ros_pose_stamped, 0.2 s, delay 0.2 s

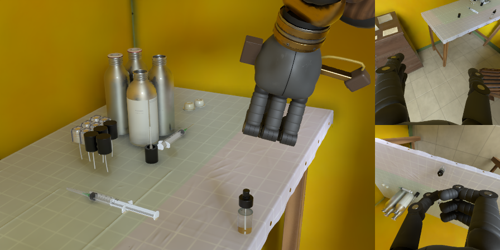R 341 -446 205, 5 -38 -93, 48 82 -31, 0, tips 0 0 145, 23 11 109, 0 12 108, -23 11 109. L 662 337 293, 28 -77 -58, -96 -25 -12, 126, tips 0 76 145, 23 -74 147, 0 -74 147, -23 -74 147. Camera 605 60 455, -27 -88 -40, -96 30 -1
right_pose: {position: {x: 0.3408, y: -0.4458, z: 0.2055}, orientation: {x: 0.237, y: 0.952, z: -0.180, w: 0.069}}
right_gripper: {position: 0.0000}
right_thumb: {thumb_x: 0.0000, thumb_y: -0.0001, thumb_z: 0.1448}
right_index: {index_x: 0.0230, index_y: 0.0113, index_z: 0.1086}
right_middle: {middle_x: 0.0000, middle_y: 0.0116, middle_z: 0.1082}
right_ring: {ring_x: -0.0230, ring_y: 0.0113, ring_z: 0.1086}
left_pose: {position: {x: 0.6624, y: 0.3369, z: 0.2929}, orientation: {x: 0.686, y: -0.564, z: 0.395, w: 0.234}}
left_gripper: {position: 0.1261}
left_thumb: {thumb_x: 0.0000, thumb_y: 0.0758, thumb_z: 0.1449}
left_index: {index_x: 0.0230, index_y: -0.0741, index_z: 0.1465}
left_middle: {middle_x: 0.0000, middle_y: -0.0741, middle_z: 0.1465}
left_ring: {ring_x: -0.0230, ring_y: -0.0741, ring_z: 0.1465}

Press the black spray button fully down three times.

finished: true
